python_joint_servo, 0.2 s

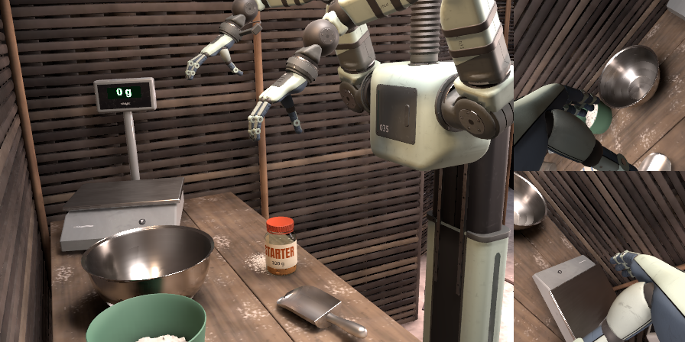R joints 157 -17 -69 105 -71 -24 3, 444 -344 421, 0 0 -100, 100 0 0, 81, tips 12 -30 90, 18 109 91, 3 110 92, -11 109 89. L joints 150 14 65 115 64 -13 8, 450 41 341, 0 0 -100, -100 0 0, 81, tips 13 10 103, 18 -89 104, 3 -89 105, -11 -90 102. Torso joints 762. Camera 846 921 525, -36 -90 -26, -92 38 -5
right.servo_j([2.736, -0.297, -1.196, 1.835, -1.236, -0.423, 0.055])
right.gripper.move(0.081)
right.move_thumb(0.012, -0.030, 0.090)
right.move_index(0.018, 0.109, 0.091)
right.move_middle(0.003, 0.110, 0.092)
right.move_ring(-0.011, 0.109, 0.089)
left.servo_j([2.625, 0.252, 1.141, 2.002, 1.119, -0.228, 0.145])
left.gripper.move(0.081)
left.move_thumb(0.013, 0.010, 0.103)
left.move_index(0.018, -0.089, 0.104)
left.move_middle(0.003, -0.089, 0.105)
left.move_ring(-0.011, -0.090, 0.102)
torso.move(0.762)

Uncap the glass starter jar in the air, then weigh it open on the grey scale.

right.servo_j([2.737, -0.298, -1.195, 1.834, -1.236, -0.423, 0.057])
right.move_thumb(0.013, -0.030, 0.090)
right.move_index(0.018, 0.108, 0.092)
right.move_middle(0.003, 0.109, 0.093)
right.move_ring(-0.011, 0.109, 0.090)
